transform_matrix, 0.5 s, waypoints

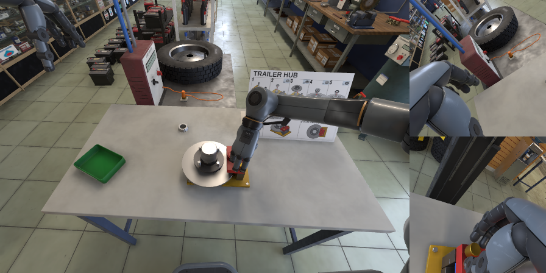R 440 -146 971, 0 0 -100, -85 53 0, 23, tips 17 27 124, 25 66 125, 6 67 125, -13 40 66. L 530 297 1317, 0 0 -100, -100 0 0, 96, tips 17 13 122, 29 -106 123, 6 -107 125, -18 -107 121. Head -2 49. Camera 129 -3 1477, 66 -2 -75, -4 -100 0
right matrix: -0.529 -0.848 -0.001 0.440 -0.848 0.529 0.002 -0.146 -0.001 0.002 -1.000 0.971; gripper: 0.023; thumb: 0.017 0.027 0.124; index: 0.025 0.066 0.125; middle: 0.006 0.067 0.125; ring: -0.013 0.040 0.066
left matrix: 0.001 -1.000 -0.001 0.530 -1.000 -0.001 -0.001 0.297 0.001 0.001 -1.000 1.317; gripper: 0.096; thumb: 0.017 0.013 0.122; index: 0.029 -0.106 0.123; middle: 0.006 -0.107 0.125; ring: -0.018 -0.107 0.121
head: -0.037 0.851

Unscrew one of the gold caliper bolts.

right matrix: -0.999 0.034 0.004 0.437 0.034 0.999 -0.001 -0.146 -0.004 -0.001 -1.000 0.970
left matrix: 0.001 -1.000 -0.001 0.529 -1.000 -0.001 0.000 0.297 0.000 0.001 -1.000 1.317
